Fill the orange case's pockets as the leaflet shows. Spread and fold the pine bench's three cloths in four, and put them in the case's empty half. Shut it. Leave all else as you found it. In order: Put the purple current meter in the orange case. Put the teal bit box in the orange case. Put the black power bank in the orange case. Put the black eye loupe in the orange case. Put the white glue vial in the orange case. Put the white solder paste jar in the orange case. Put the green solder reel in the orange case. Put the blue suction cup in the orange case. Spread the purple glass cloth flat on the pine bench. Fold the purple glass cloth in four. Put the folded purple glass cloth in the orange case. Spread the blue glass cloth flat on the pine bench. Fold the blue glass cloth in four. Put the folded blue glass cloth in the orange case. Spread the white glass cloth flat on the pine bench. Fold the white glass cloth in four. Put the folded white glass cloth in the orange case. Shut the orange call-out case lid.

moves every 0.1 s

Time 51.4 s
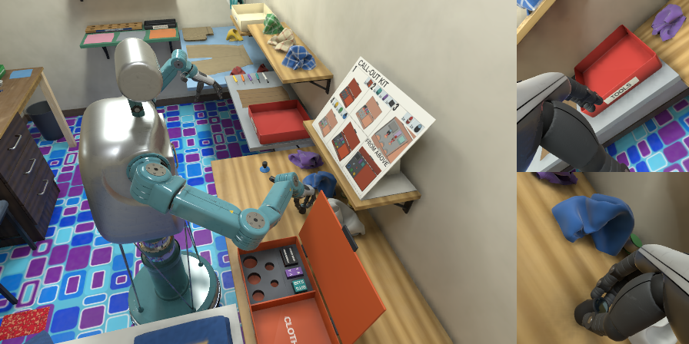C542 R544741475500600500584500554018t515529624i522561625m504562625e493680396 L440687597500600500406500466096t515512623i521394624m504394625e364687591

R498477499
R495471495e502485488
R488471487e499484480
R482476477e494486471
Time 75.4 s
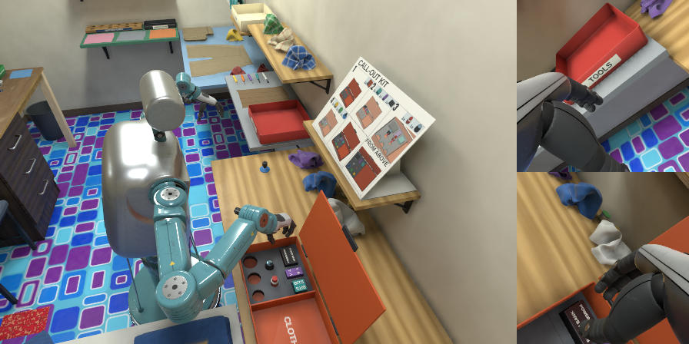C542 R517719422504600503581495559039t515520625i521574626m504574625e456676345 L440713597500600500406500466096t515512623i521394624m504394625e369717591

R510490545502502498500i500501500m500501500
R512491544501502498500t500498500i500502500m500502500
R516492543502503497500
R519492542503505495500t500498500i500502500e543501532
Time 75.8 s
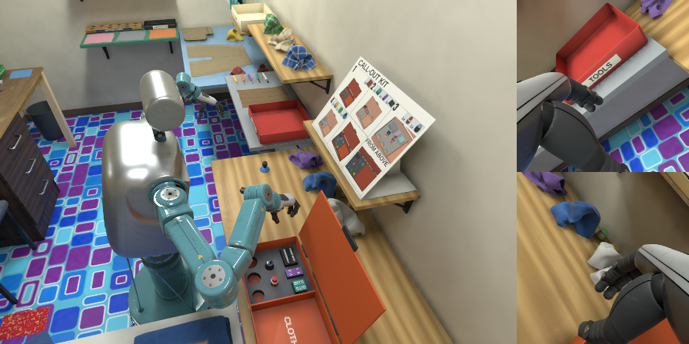C542 R523715440507600505582492556043t515518625i521576626m504576625e477679355 L440713597500600500406500466096t515512623i521394624m504394625e369717591

R521493540503507494500m500501500
R523494538503508493500i500502500m500501500
R526495537504509492500t500499500i500501500m500501500
R528495536504509492500t500498500i500501500m500502500
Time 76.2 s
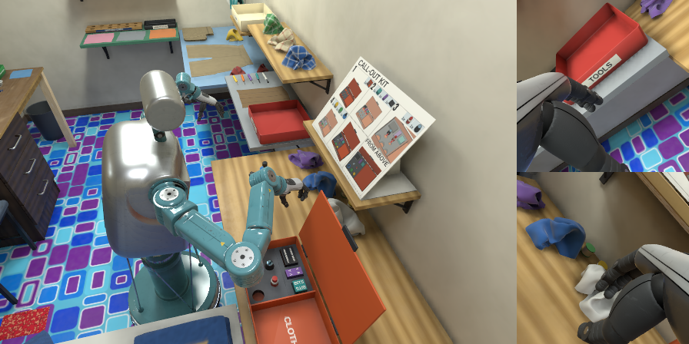C542 R533712457517598508587481546045t515517625i521577626m504577626e492680369 L440713597500600500406500466096t515512623i521394624m504394625e369717591

R528495536504509493500i500501500
R528496536503508493500i500502500
R525497532503508493500
R522497527503507494500i500501500e514501531
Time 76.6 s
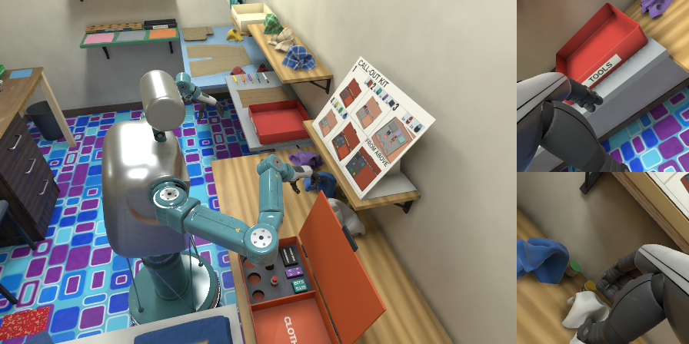C542 R545710471527596510590471534049t515515625i521579626m504579626e502682385 L440713597500600500406500466096t515512623i521394624m504394625e369717591

R516498519502505495500
R510498513
R504500506501501499500
hold
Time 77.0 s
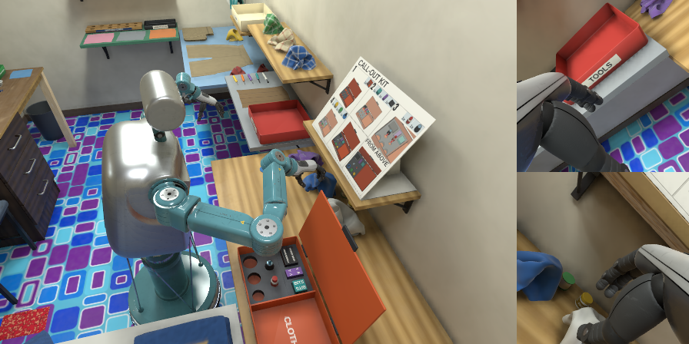C542 R550709477532594511590467529049t515515625i521579626m504579626e505682392 L440713597500600500406500466096t515512623i521394624m504394625e369717591

hold
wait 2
R500501500 L500501500
R501507500e502525504 L501506500e500506500
R501516501499500500500e503553509 L501515500e502515500
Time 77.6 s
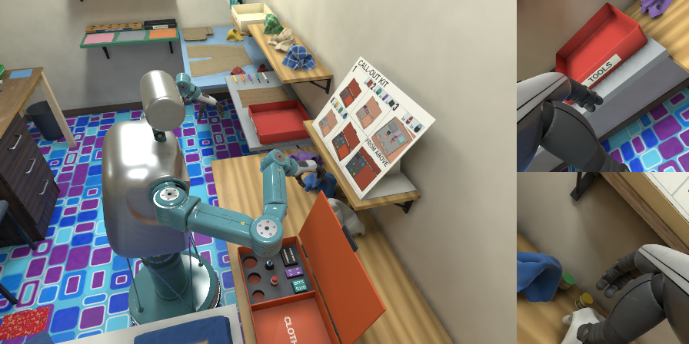C542 R550710477532594511590466529049t515515625i521579626m504579626e505685393 L440714597500600500406500466096t515512623i521394624m504394625e369718591

R502525500e503569513 L502522500e503524499
R501524500e501568515 L501524500e504526499
R500519499e501563517 L499520500e504524500
R499511500e499552519 L498513500e503517501
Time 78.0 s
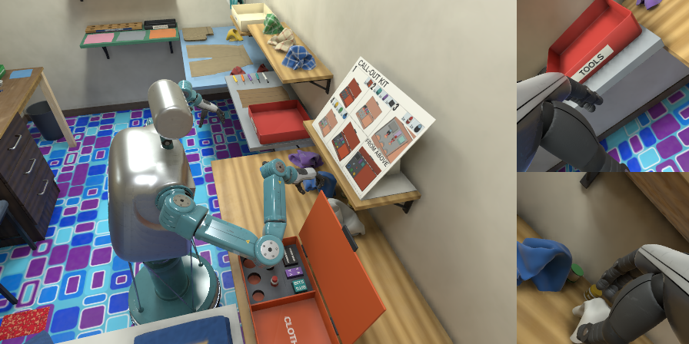C542 R550720477532594510590467529049t515515625i521579626m504579626e506713398 L441724597500600500406500466096t515512623i521394624m504394625e370728590

R499503500e496534517 L499504500
Re496515509
hold
R500502500500500500500
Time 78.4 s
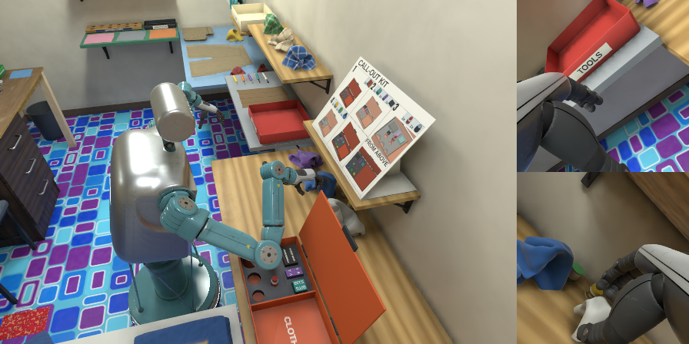C542 R550720477532594510590466529049t515515625i521579626m504579626e505722403 L440724597500600500406500466096t515512623i521394624m504394625e370730590

hold
hold
Re503490493
Re507477486
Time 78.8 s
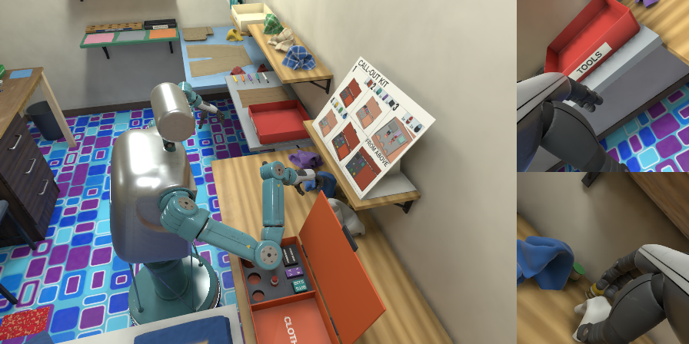C542 R550721477532594511590466529049t515515625i521579626m504579626e505720402 L440725597500600500406500466096t515512623i521394624m504394625e370730590

Re508469482
Re506467483
Re505465486
Re503467488
